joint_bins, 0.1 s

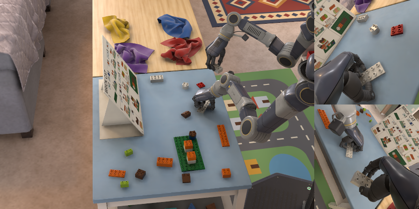R joints 47 33 -34 81 54 -92 -63, 495 -254 871, 0 0 -100, 52 85 0, 25, tips 15 26 124, 24 66 125, 6 67 125, -10 43 56, -22 42 51. L joints -9 33 -56 65 -5 -64 60, 501 -73 756, 1 0 -100, -99 12 -1, 18, tips 16 -22 106, 17 -67 108, 7 -43 74, -10 -40 66, -21 -39 60. Torso joints 603. Base. Camera 182 1436 2138, 26 -70 -66, -94 -33 -1

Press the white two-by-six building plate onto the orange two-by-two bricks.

128 128 128 128 128 128 128 29 128 128 128 128 128 128 128 128 128 128 128 128 128 128 128 128 128 128 128 128 128 128 34 128 124 127 128 131 126 128 128 127 128 128 127 128 128 126 128 128 128 128
